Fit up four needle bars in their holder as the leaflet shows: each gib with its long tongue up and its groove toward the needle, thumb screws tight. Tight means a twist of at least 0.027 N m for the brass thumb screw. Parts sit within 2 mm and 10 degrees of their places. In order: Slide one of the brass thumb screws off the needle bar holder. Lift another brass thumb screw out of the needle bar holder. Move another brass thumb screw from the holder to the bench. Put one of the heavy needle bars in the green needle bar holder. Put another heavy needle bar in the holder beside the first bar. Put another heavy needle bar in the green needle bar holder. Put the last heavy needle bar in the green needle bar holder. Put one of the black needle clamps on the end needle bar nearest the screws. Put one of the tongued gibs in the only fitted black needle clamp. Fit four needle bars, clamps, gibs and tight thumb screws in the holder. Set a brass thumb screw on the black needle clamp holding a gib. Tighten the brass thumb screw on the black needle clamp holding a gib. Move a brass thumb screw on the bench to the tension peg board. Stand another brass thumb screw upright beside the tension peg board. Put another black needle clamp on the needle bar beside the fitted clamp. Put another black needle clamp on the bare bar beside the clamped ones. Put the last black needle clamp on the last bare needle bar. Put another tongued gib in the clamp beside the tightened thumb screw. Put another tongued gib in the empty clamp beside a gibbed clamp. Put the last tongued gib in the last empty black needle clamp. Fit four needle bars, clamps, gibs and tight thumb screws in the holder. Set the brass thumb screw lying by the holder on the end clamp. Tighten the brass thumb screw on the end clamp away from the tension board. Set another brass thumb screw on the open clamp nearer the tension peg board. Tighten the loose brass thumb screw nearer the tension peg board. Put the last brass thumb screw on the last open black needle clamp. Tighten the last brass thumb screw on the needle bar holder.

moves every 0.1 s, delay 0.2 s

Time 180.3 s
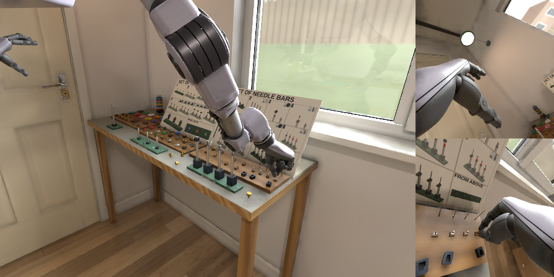C521 R562596429505600504597494524000t514541624i521553625m505544568r488541561l473539555e499501366 L339510483528537589475592469096t515512623i526395624m505394625r484394622l460398603e307493358

R474464508
R464465512
R455468516
R448472518 L500500500
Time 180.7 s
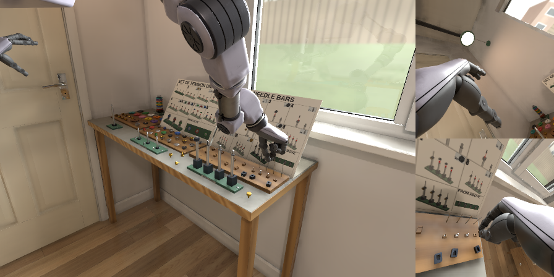C521 R554582431505600504597494524000t514541624i521553625m505544568r488541561l473539555e506490360 L340510483528537589475592469096t515512623i526395624m505394625r484394622l460398603e307493358

R444479519500500501500
R442484520
R440487521
R439490521
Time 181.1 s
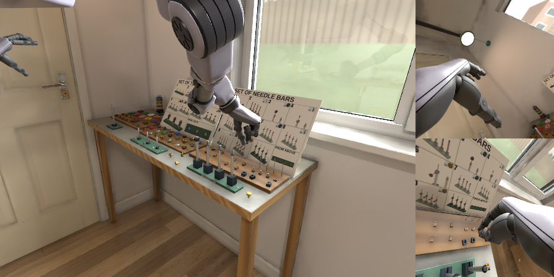C521 R533571439505600504597494524000t514541624i521553625m505544568r488541561l473539555e503490356 L340510483528537589475592469096t515512623i526395624m505394625r484394622l460398603e308493358

R442493520
R445497520500499501500
R452500517
R462503513t503505499i500494498l500500499
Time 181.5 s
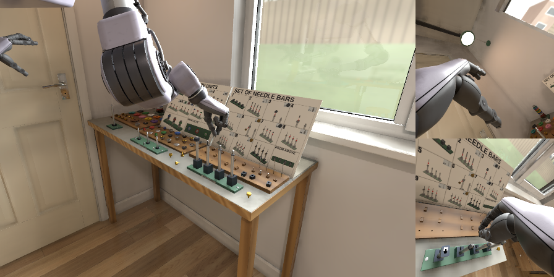C521 R509567447505600504597494524000t514541624i521553625m505544568r488541561l473539555e473511358 L340510483528537589475592469096t515512623i526395624m505394625r484394622l460398603e308493358

R476505508
R488506505
R496504502
hold
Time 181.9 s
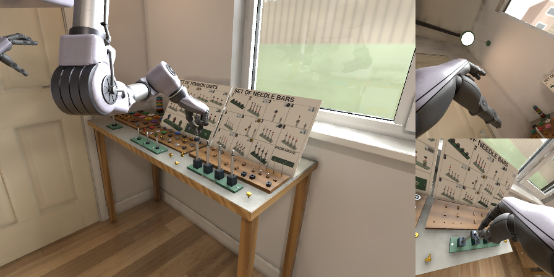C521 R495568453504600504597495524000t516541624i521552626m505544568r488541561l473539555e447519365 L339510483528537589475592469096t515512623i526395624m505394625r484394622l460398603e308493358

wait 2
R500500500
hold
R500501500500497500500
R500501500499493499500
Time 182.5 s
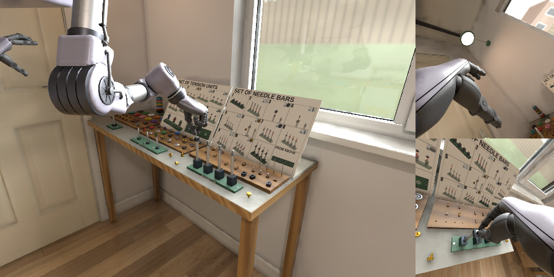C521 R495569453504600504597495525000t516541625i521552626m505544568r488541561l473539555e445519366 L340510483528537589475592469096t515512623i526395624m505394625r484394622l460398603e308493358

R500502500499489498500
R500502500499487498500
R500502500499490498500
hold
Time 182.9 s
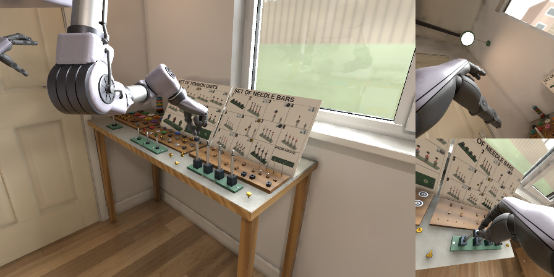C521 R495570453505600503593494536000t516541625i521552626m505544568r488541561l473539555e446519364 L340510483528537589475592469096t515512623i526395624m505394625r484394622l460398603e308493358

R499500500500499500500
hold
R500500500
hold
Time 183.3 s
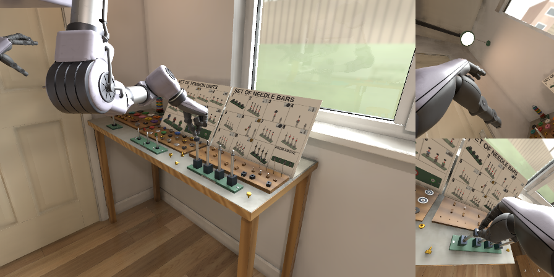C521 R494570453506600503591493542000t516541625i521552626m505544568r488541561l473539555e447518362 L340510483528537589475592469096t515512623i526395624m505394625r484394622l460398603e308493358

R501502500t501505498
hold
R500502500
R500502500
hold
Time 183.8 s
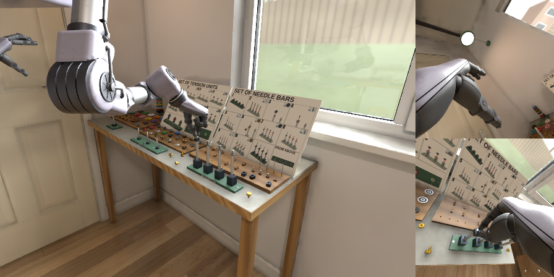C521 R495571453506600503591493542000t515541624i521552626m505544568r488541561l473539555e448518362 L340510483528537589475592469096t515512623i526395624m505394625r484394622l460398603e308493358

hold
hold
hold
hold
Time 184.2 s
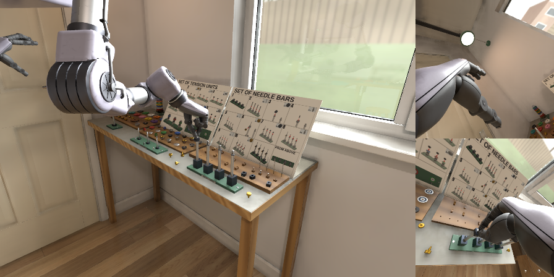C521 R495571453506600503591493542000t515541624i521552626m505544568r488541561l473539555e448518362 L340510483528537589475592469096t515512623i526395624m505394625r484394622l460398603e308493358

hold
R499501500
hold
R500502500
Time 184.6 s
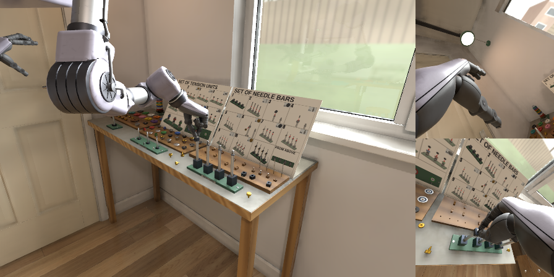C521 R495571453506600503591493542000t515541624i521552626m505544568r488541561l473539555e448518362 L340510483528537589475592469096t515512623i526395624m505394625r484394622l460398603e308493358

hold
hold
hold
Rt501504499i500496499
